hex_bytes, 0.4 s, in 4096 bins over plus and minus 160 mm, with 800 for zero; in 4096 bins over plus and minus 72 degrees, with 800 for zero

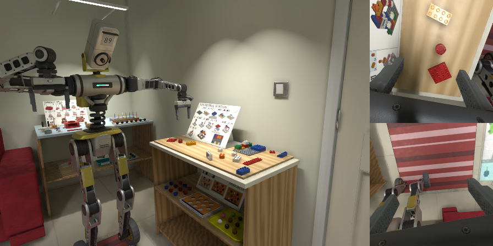R -553 91 904, 0 100 0, -72 0 -70, 110. L -15 248 1555, 4 100 -6, -83 0 -56, 84. Base. Camera 442, 0 18 98, 100 2 0

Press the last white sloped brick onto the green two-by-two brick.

8008008008008008000004615A05D57CC86F9BC3BB800800800
